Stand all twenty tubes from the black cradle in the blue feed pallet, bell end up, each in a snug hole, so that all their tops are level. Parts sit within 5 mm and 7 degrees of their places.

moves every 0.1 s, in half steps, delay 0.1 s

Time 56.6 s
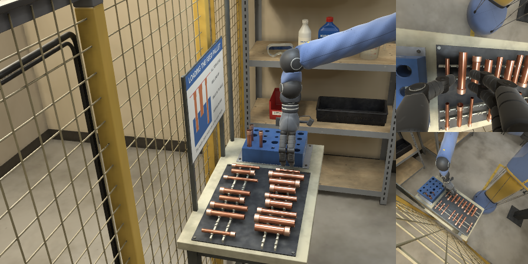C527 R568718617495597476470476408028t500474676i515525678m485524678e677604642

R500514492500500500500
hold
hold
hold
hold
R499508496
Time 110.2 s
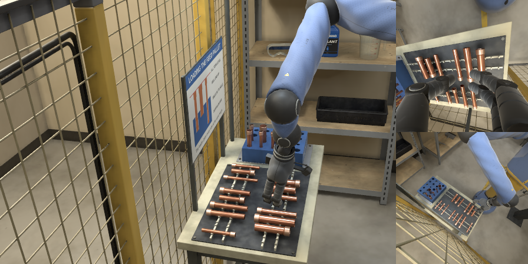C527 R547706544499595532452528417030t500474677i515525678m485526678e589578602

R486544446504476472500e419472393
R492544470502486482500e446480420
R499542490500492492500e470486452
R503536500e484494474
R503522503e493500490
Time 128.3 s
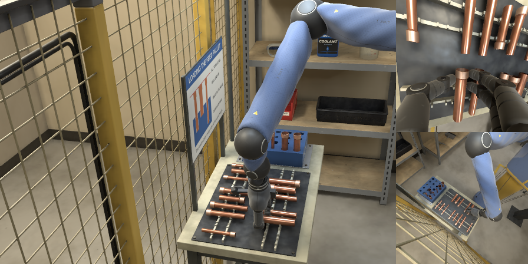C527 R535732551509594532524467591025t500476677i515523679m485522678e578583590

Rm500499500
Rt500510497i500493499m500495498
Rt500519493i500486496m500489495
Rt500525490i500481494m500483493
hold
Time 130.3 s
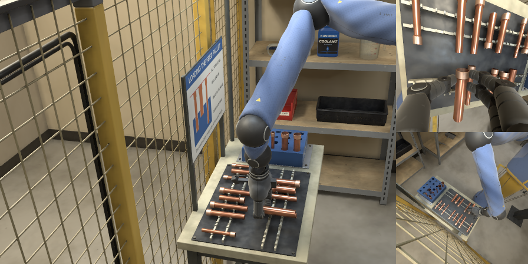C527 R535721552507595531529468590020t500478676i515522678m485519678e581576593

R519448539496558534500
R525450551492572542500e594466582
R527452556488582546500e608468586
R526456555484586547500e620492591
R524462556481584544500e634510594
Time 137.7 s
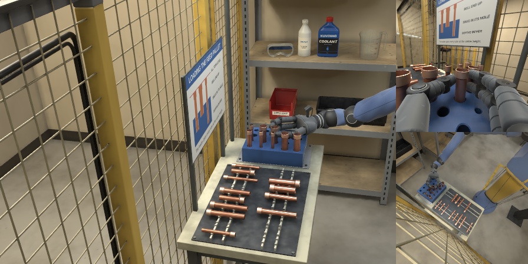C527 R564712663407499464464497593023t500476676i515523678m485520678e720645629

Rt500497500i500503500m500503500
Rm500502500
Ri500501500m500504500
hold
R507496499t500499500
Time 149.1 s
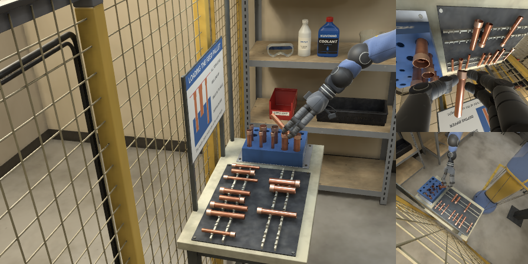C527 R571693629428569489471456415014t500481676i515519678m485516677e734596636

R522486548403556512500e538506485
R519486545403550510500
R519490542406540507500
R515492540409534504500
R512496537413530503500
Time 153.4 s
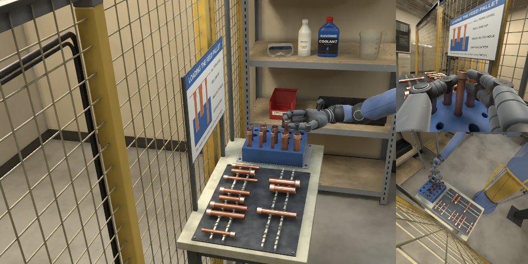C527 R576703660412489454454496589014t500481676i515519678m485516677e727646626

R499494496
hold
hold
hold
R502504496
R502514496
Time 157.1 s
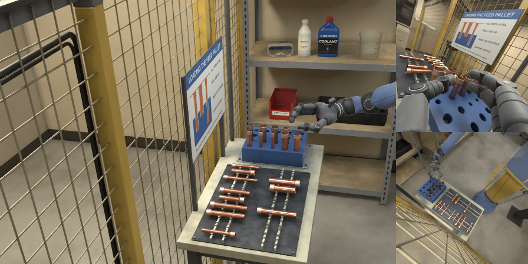C527 R586701663410501457460457581028t500474676i515524678m485524678e738635627

R497460470590494507500
R493468469587490507500
R490470466586488506500
R488474463586484503500
R486476461588478501500
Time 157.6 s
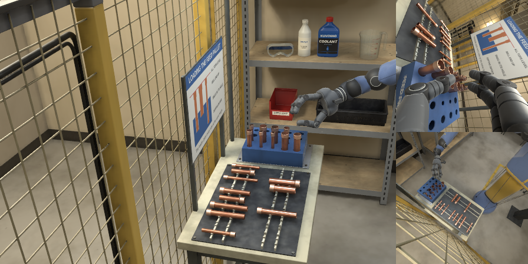C527 R584693656410526464465409523028t500474676i515524678m485524678e746613629

R485478457589474500500
R482482454589468497500
R480486451592464494500
R478488447594456493500
R479492444594450490500
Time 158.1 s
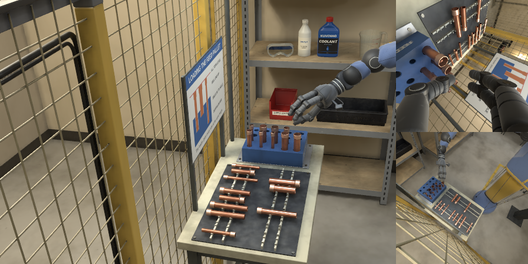C527 R580689645418551475471424442028t500474676i515525678m485524678e749605629

R477496442593444486500
R473500438591438485500e447512522
R471502435589432482500e429514526
R471506435585428477500e414516530
R471510435579424471500
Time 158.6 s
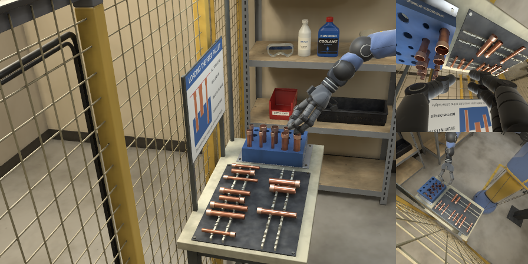C527 R574690631434574490512497401028t500474676i515525678m485524678e738607633

R471510435574420468500
R469514433568416465500
R469516433564416463500
R468518432557414459500e329508517
R471520435552416456500e325500510
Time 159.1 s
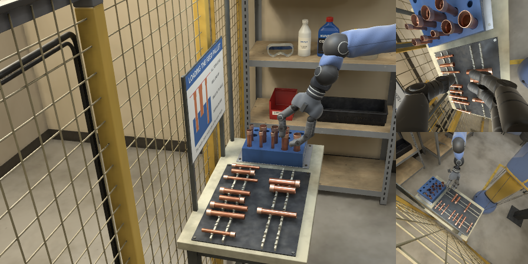C527 R567695615458590506578540451028t500474676i515525678m485524678e706612641

R474518445540428461500e346498500
R480518454527444467500e377488496
R485516460521452470500e391456496
R486516461520452471500e386432490
R482518460520446466500e371420483
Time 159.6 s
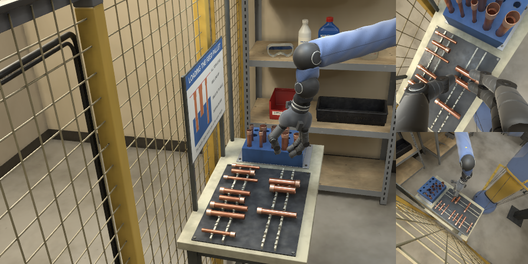C527 R562700603479596518597517519028t500474676i515525678m485524678e670608641

R481522455518440460500
R480522454518436457500
R481528455513436455500e355426448
R479530457511436455500e356430436
R482534460506442456500e366440430
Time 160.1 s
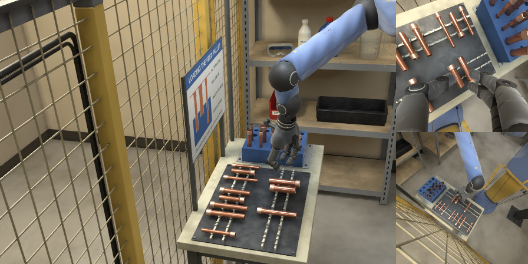C527 R557707592500596528571480568028t500474676i515525678m485524678e633589632

R486536467503448462500e376436423
R492536480501462472500e403446432
R499534493501478483500e437468452
R506532503500490492500e473490479
R505526509e494506497
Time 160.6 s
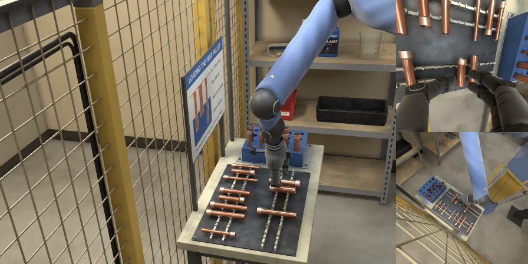C527 R555718586516592535529462588028t500474676i515525678m485524678e604574614

R504516504
R503506500
hold
hold
R501508499
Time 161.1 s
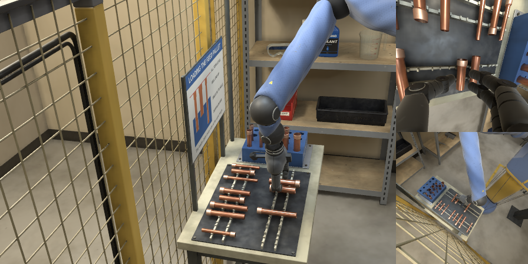C527 R555722588516592535527461588028t500474676i515525678m485524678e603575613

R506520503500502503500
R508528509
R507528510
R505526506
R504520504
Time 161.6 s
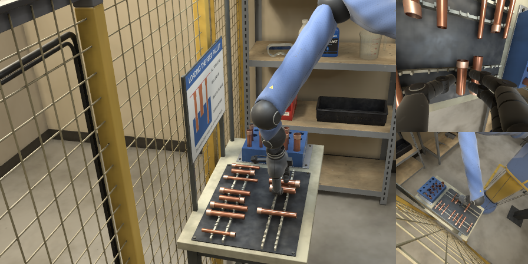C527 R556728589516592535529462588028t500474676i515525678m485524678e604579615

R503514503
R503508503
R503504500
hold
hold
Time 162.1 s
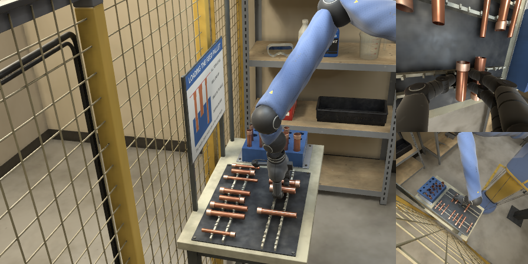C527 R557732591515592535529462588028t500474676i515525678m485524678e604582615

hold
Rt500504500i500495500m500495500
hold
Rt500504500i500495500
Rt500503499i500498499m500498499
Rt500511496i500491497m500491497
Rt500519492i500485494m500485494
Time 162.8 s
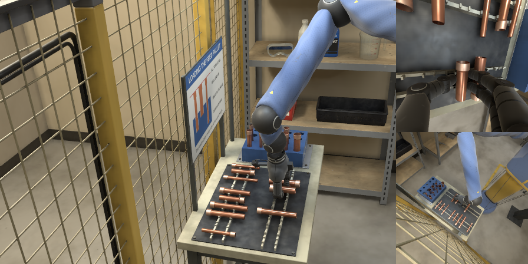C527 R557732591515592535529462588022t500477677i515522678m485521678e604582615

R500490497t500522490i500483493m500483493
R500478497i500482493m500482493
R500464497
R501452499t500520492
R500444503500510506500
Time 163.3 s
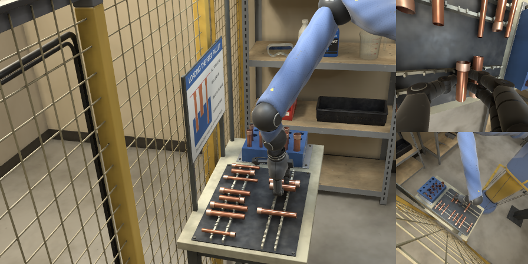C527 R557728591515592535529462588019t500479675i515520678m485520678e605580616

R499446511499524514500
R502448526497542527500e570474542
R501448540497562538500e596480556
R502450547494576546500e620490564
R502454552489586550500
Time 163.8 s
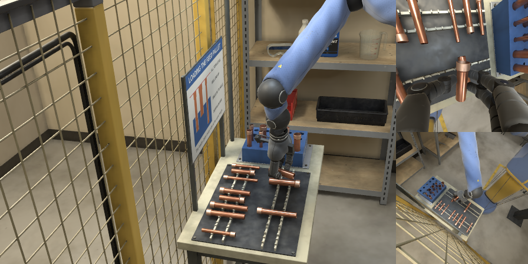C527 R557715596508595530559471575019t500479675i515520678m485520678e620571624

R500456554482592552500
R499460558476596551500
R500464559471598548500e655534546
R499466561465600545500e651536536
R497466559460598542500e645540525
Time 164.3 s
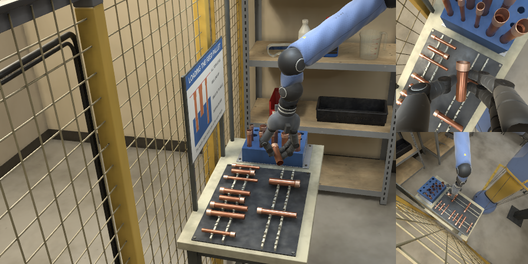C527 R556704612484597517599516502019t500479675i515520678m485520678e658575639

R498470561454598539500e644548518
R499474561449596536500e634550511
R497474562443594533500e616546503
R499478561438590530500e606546498
R497478562432590526500e595546495
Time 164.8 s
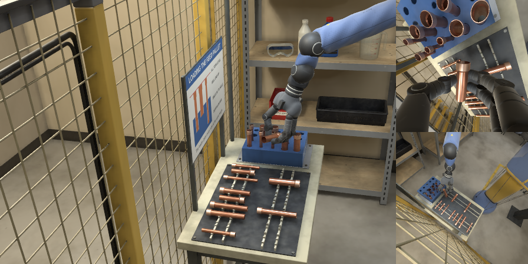C527 R555697628460592500552523418019t500479675i515520678m485520678e691585643

R496478564428588522500e577536492
R496486561424582518500
R494484562420578516500
R494486562414574513500
R494488562412570510500
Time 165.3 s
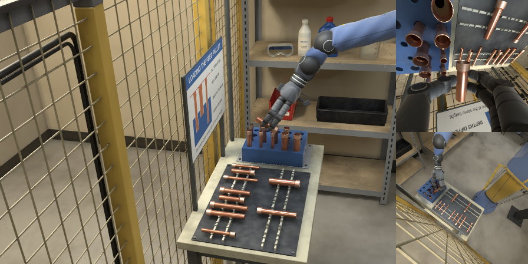C527 R553692645438577483477463410019t500479675i515520678m485520678e710595641

R493492561411564506500
R493496558408558503500e500542497
R490498555405552500500
R490500555405546497500
R490504552407540496500
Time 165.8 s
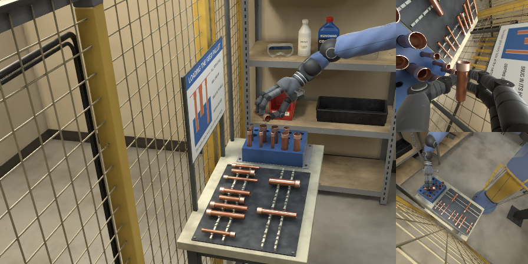C527 R551690662423554468446417489019t500479675i515520678m485520678e714606640

R490508552405534494500
R489516548404528493500
R486524547400524491500
R485534540404518490500
R486548532409510489500
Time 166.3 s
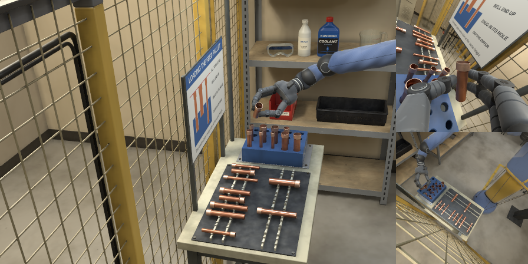C527 R548692676415526455448450569019t500479675i515520678m485520678e704625638

R488556519427506491500
R490558504452502495500
R494550497475502499500
R496536493
R499520493
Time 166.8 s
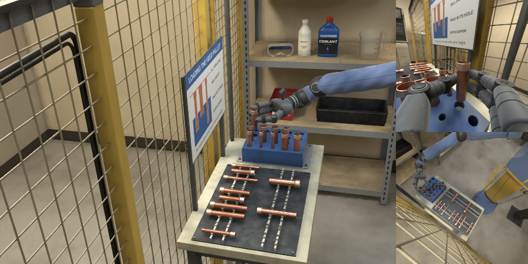C527 R546706682414506450450500586019t500479675i515520678m485520678e687646633

hold
hold
hold
R500496497
hold
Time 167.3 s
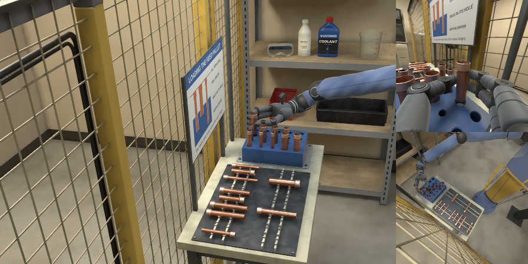C527 R545709682414505450450500587019t500479675i515520678m485520678e685648632

R500498497
R502504496499500501500
R503508494
R503510494499500501500
R502508496
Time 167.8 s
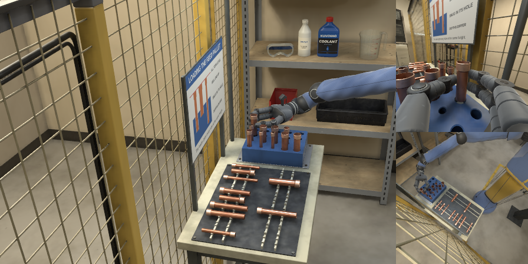C527 R546710682414504450450500587019t500479675i515520678m485520678e684649631

R500512497
R500514497
R500514494
R502512496
R502508496
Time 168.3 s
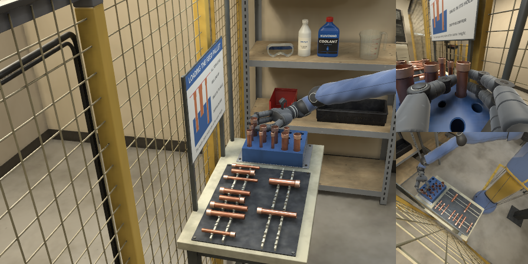C527 R545715682414504450450500587019t500479675i515520678m485520678e681651630

R502504496
R502500496
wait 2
Rt500514495i500487495m500487495
Rt500504499i500496499m500496499
Rt500499500i500501500m500501500
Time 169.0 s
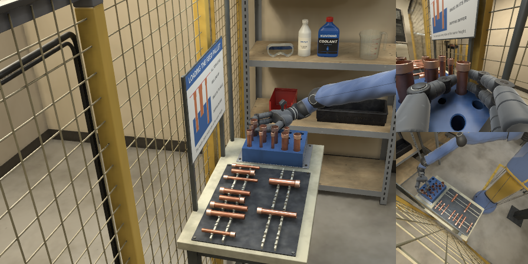C527 R546716682414504450450500587019t500479675i515520678m485520678e680651630

Rt500498500i500502500m500502500
hold
hold
R503496497
R511494503t500501499
R524490511
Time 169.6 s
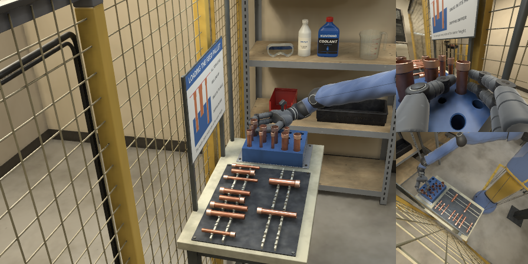C527 R546716682414504450450500587024t500476676i515523678m485522678e680651630

R536482519e504492504
R542472519504500502500i500501500m500501500
R539458513520500507500t500499501
R532448506538500509500t500498501
R524436494559498514500i500501500m500501500
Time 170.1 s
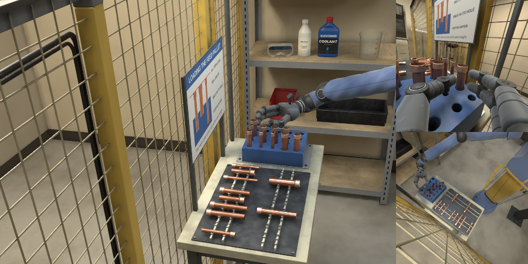C527 R555710687413506451450491586024t500477675i515523678m485523678e688647632

R516428482577494519500t500498501
R504432466588490520500
R496438457591486520500
R490448450590482518500
R487458447584480515500
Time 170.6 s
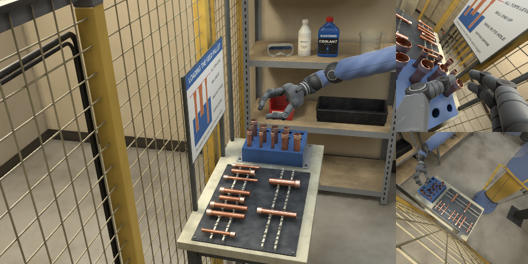C527 R556695680414526456453428551027t500474676i515524678m485524678e708625638

R484466444580478514500
R483470440582472512500e507434507
R479474432586468511500e501438507
R474476424590462510500e493442507
R471482418592458509500e487452506
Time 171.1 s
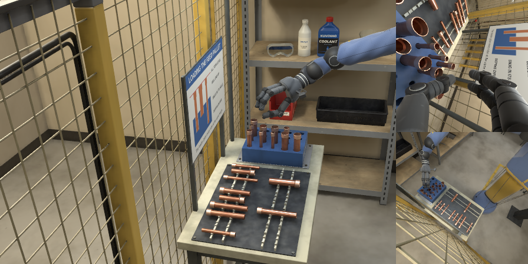C527 R552688665418546465461411475027t500474676i515524678m485524678e714606640

R467484413593452507500e476456509
R465490408595446506500e463456510
R458490403595438503500
R457496402594434499500
R458504397589430494500
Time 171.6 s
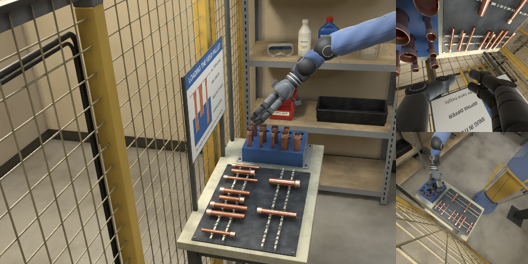C527 R542687641429566476498465406027t500474676i515524678m485524678e708593642

R455502397585426493500e399450505
R453504397581424491500e381440500
R451508396580420487500e364438494
R451510396576416482500e352456486
R451516393570414479500e355504483
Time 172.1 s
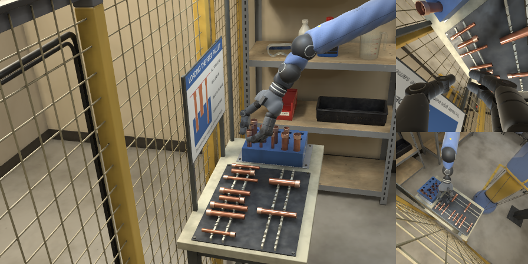C527 R530690616446584491562533429027t500474676i515524678m485524678e680579642

R450520394565414476500e357544479
R452520403556418476500e362564474
R452520409549422474500e357548462
R453522413544426474500
R454522417538430473500
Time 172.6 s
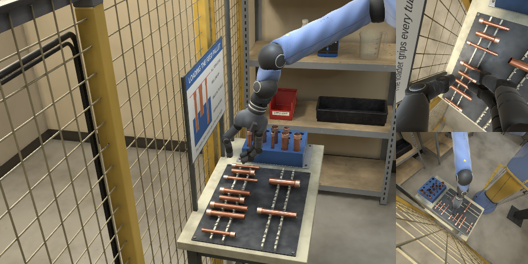C527 R518696591466594505593534513027t500474676i515524678m485524678e644586636

R457524420534430472500
R457524423531430469500
R457528426528432469500
R455532430526434469500
R454534434523436466500
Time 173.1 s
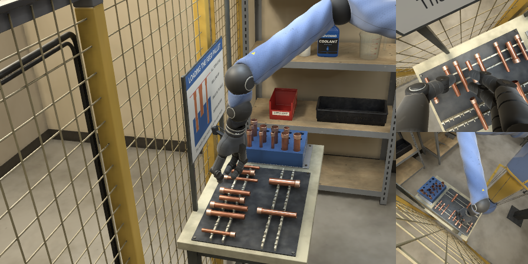C527 R507704572484597517569499573027t500474676i515524678m485524678e606580617

R453536440520438466500
R457538450516446470500e396510392
R463542466511458474500e418518407
R477542483508474482500e448524437
R489540497505486490500
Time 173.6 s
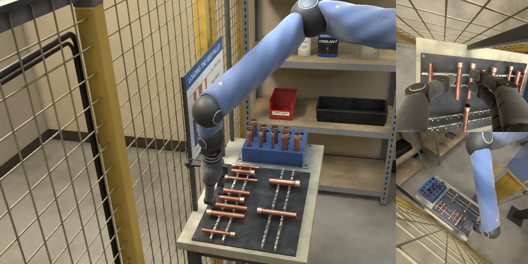C527 R496715560500596527523474594027t500474676i515524678m485524678e578581590

R498534504
R501524504500498500500
R501512501
hold
hold
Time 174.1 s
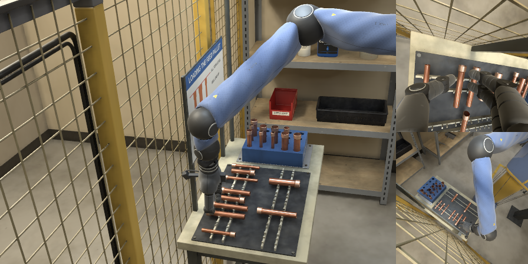C527 R496722561502596527518473594027t500474676i515524678m485524678e574586585

hold
R500508500501500501500
R501520504
R503528506
R503528506
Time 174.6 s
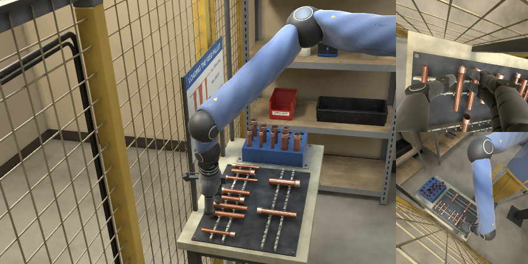C527 R496725562501596528519472594027t500474676i515524678m485524678e574587585

R503526506
R501520504
R501514501
R501510499
R501506499
